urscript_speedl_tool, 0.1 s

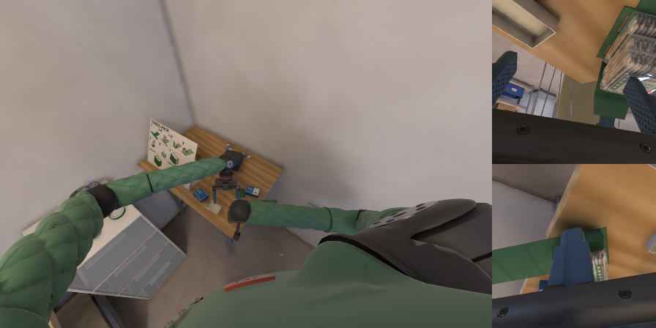R -23 779 327, -1 97 24, -100 0 -5, 0. L -102 779 429, -1 82 -57, 100 2 2, 110. Base. Camera 1699, 0 75 66, 100 0 0

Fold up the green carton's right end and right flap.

speedl(in_tool([-0.090, -0.023, 0.009, 0.00, -0.70, -0.01]), a=5) # right
rq_move(254) # right
speedl(in_tool([0.000, 0.000, 0.000, 0.00, 0.00, 0.00]), a=5) # left
rq_move(0) # left
set_base([0.000, 0.000, 0.00])
